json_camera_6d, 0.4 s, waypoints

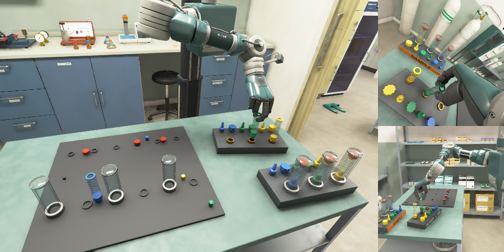R 240 -34 690, -3 84 55, 22 54 -81, 13, tips 14 30 124, 24 56 125, 7 61 125, -10 43 56, -22 41 50. Base. Camera 501, 4 -82 -57
{"arm": {"position": [0.240, -0.034, 0.690], "rotation": [0.975, -0.096, 0.198, 0.218, 0.539, -0.813], "gripper": 0.013, "thumb": [0.014, 0.030, 0.124], "index": [0.024, 0.056, 0.125], "middle": [0.007, 0.061, 0.125], "ring": [-0.010, 0.043, 0.056], "little": [-0.022, 0.041, 0.050]}, "base": [0.000, 0.000, 0.000]}

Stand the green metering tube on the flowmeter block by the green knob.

{"arm": {"position": [0.241, -0.028, 0.695], "rotation": [0.975, -0.057, 0.217, 0.213, 0.537, -0.816], "gripper": 0.000, "thumb": [0.017, 0.045, 0.120], "index": [0.023, 0.049, 0.123], "middle": [0.006, 0.054, 0.122], "ring": [-0.010, 0.043, 0.056], "little": [-0.022, 0.041, 0.050]}, "base": [0.000, 0.000, 0.000]}
